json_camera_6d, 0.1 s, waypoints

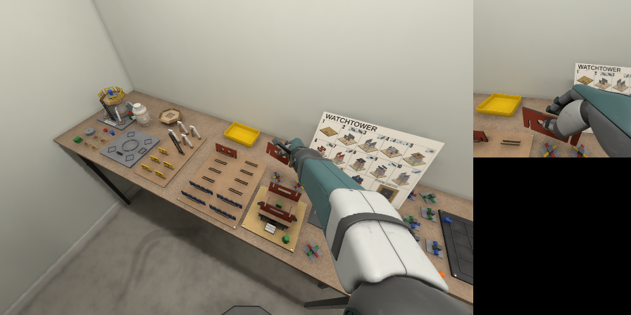R 167 -21 708, -41 20 89, 70 -56 45, 0, tips 16 41 123, 24 53 125, 7 53 125. Base. Head 91 50. Camera 732, 0 -64 -77
{"arm": {"position": [0.167, -0.021, 0.708], "rotation": [-0.589, -0.803, -0.093, 0.696, -0.562, 0.447], "gripper": 0.000, "thumb": [0.016, 0.041, 0.123], "index": [0.024, 0.053, 0.125], "middle": [0.007, 0.053, 0.125]}, "base": [0.000, 0.000, 0.000], "head": [1.581, 0.874]}

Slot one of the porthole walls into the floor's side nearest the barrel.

{"arm": {"position": [0.167, -0.021, 0.708], "rotation": [-0.589, -0.802, -0.095, 0.694, -0.563, 0.449], "gripper": 0.000, "thumb": [0.022, 0.082, 0.096], "index": [0.019, 0.032, 0.114], "middle": [0.004, 0.031, 0.111]}, "base": [-0.063, 0.003, -0.103], "head": [1.579, 0.874]}
